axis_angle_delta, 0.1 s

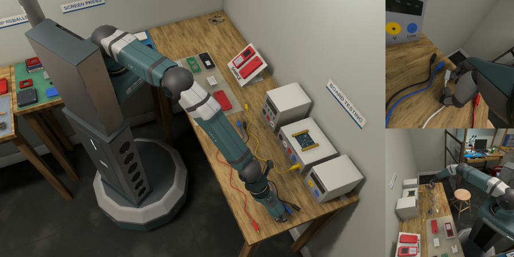R 21 -751 798, 17 -2 -98, -31 -95 -3, 16, tips 17 25 107, 17 68 108, 6 44 75. Base. Camera -453 -775 1908, 44 35 -83, 60 -80 -2

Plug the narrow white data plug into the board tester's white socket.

position: 0.4 -0.3 0.0; rotation: -0.24 -0.59 -0.77 10.4; gripper: 1.6; thumb: -0.1 0.0 0.0; index: 0.0 0.0 0.0; middle: 0.0 0.0 0.0
base: 0.0 0.0 0.0
